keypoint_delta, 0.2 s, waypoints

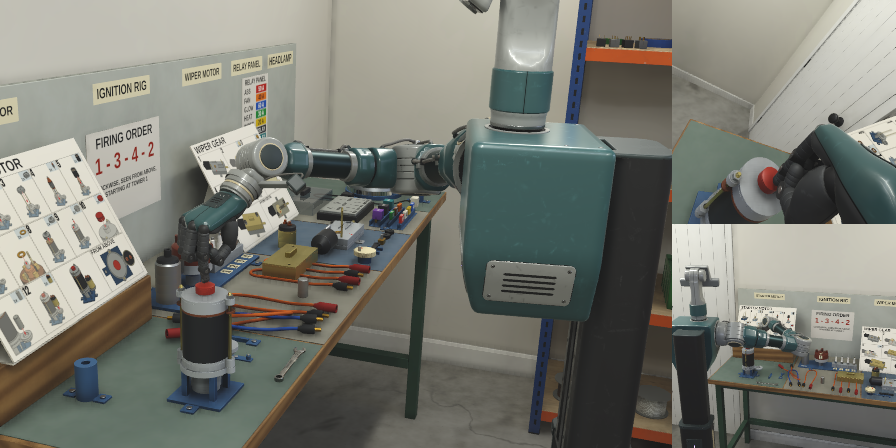R -194 448 1205, -14 97 -19, -60 -23 -77, 0, tips 21 44 81, 17 47 124, 6 44 74, -10 40 66, -22 38 60. Base. Camera 656, 1 28 96, 100 -4 0

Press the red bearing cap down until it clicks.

R500513500502500500502500500t500500500i499504501m500500500r500500501l500500501 B500500500
